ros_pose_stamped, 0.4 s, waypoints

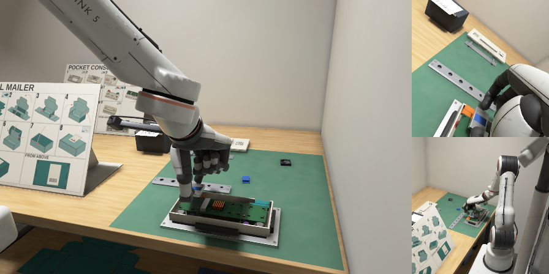R 363 -418 852, 4 -1 -100, 100 -8 4, 21, tips 24 38 155, 24 96 157, 9 64 89, -14 60 80, -31 60 72. Base. Camera -175 -573 1199, 91 21 -36, 21 -98 -4
pose: {position: {x: 0.3628, y: -0.4181, z: 0.8521}, orientation: {x: 0.736, y: 0.677, z: 0.009, w: 0.016}}
gripper: {position: 0.0212}
thumb: {thumb_x: 0.0239, thumb_y: 0.0375, thumb_z: 0.1548}
index: {index_x: 0.0239, index_y: 0.0960, index_z: 0.1567}
middle: {middle_x: 0.0093, middle_y: 0.0640, middle_z: 0.0893}
ring: {ring_x: -0.0141, ring_y: 0.0602, ring_z: 0.0798}
little: {little_x: -0.0311, little_y: 0.0597, little_z: 0.0720}
base: {forward: 0.0000, left: 0.0000, turn_left: 0.000}

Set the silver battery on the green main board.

pose: {position: {x: 0.3443, y: -0.4086, z: 0.8398}, orientation: {x: 0.734, y: 0.679, z: 0.008, w: 0.008}}
gripper: {position: 0.0059}
thumb: {thumb_x: 0.0241, thumb_y: 0.0451, thumb_z: 0.1520}
index: {index_x: 0.0251, index_y: 0.0880, index_z: 0.1537}
middle: {middle_x: 0.0093, middle_y: 0.0634, middle_z: 0.0896}
ring: {ring_x: -0.0145, ring_y: 0.0598, ring_z: 0.0799}
little: {little_x: -0.0304, little_y: 0.0594, little_z: 0.0723}
base: {forward: 0.0000, left: -0.0001, turn_left: 0.000}
